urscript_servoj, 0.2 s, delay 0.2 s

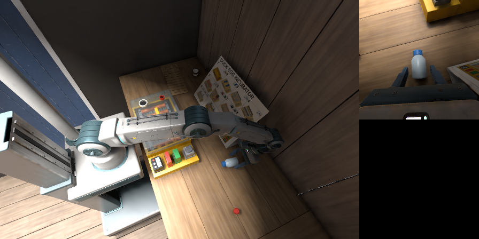R joints 18 73 -6 45 0 92 -11, 609 -221 42, -49 9 -86, 18 98 0, 58. Torso joints 544. Base. Camera 234 -402 881, 21 51 -83, 92 -38 0
servoj([0.3161, 1.2822, -0.0967, 0.7808, 0.0026, 1.5997, -0.1834])
rq_move(121)
set_torso([0.544])
set_base([0.000, 0.000, 0.0000])

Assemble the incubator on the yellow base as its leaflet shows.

servoj([0.3174, 1.3188, -0.0952, 0.7696, 0.0037, 1.5732, -0.1811])
set_base([0.000, 0.000, -0.0004])
